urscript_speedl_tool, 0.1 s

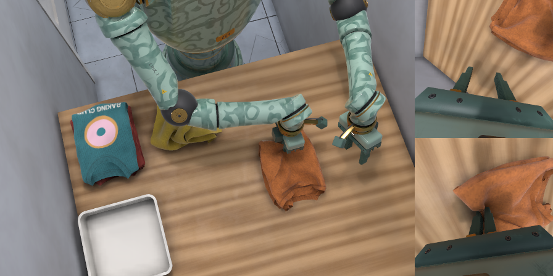R 217 1282 307, 5 98 -21, 27 -21 -94, 5. L 390 1187 266, 15 91 -37, -47 40 79, 50. Base. Camera 1302, -1 97 25, 100 1 0

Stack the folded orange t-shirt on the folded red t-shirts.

speedl(in_tool([0.000, 0.022, -0.055, 0.00, 0.00, 0.00]), a=5) # right
rq_move(246) # right
speedl(in_tool([0.000, 0.000, 0.000, 0.00, 0.00, 0.00]), a=5) # left
rq_move(138) # left
set_base([0.000, 0.000, 0.00])
